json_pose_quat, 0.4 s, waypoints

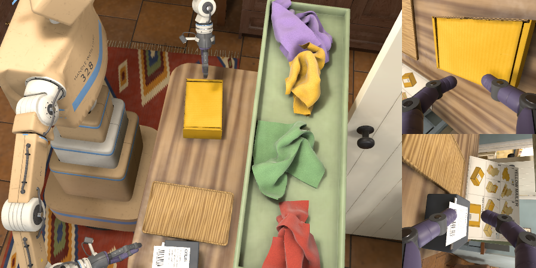R 343 -560 126, 79 56 -26, 28 5 96, 29, tips 0 -23 146, 0 22 146. L 467 93 168, 11 -56 -82, -16 80 -57, 29, tips 0 23 146, 0 -22 147. Base. Camera 584 -960 1646, -6 48 -88, 99 14 1
{"right": {"position": [0.343, -0.560, 0.126], "rotation": [0.245, 0.407, 0.682, 0.556], "gripper": 0.029, "thumb": [0.000, -0.023, 0.146], "index": [0.000, 0.022, 0.146]}, "left": {"position": [0.467, 0.093, 0.168], "rotation": [0.027, -0.092, 0.949, -0.299], "gripper": 0.029, "thumb": [0.000, 0.023, 0.146], "index": [0.000, -0.022, 0.147]}, "base": [0.000, 0.000, 0.000]}

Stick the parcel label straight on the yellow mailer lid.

{"right": {"position": [0.342, -0.577, 0.125], "rotation": [0.252, 0.418, 0.669, 0.561]}, "left": {"position": [0.468, 0.093, 0.168], "gripper": 0.030, "thumb": [0.000, 0.024, 0.147], "index": [0.000, -0.023, 0.147]}}
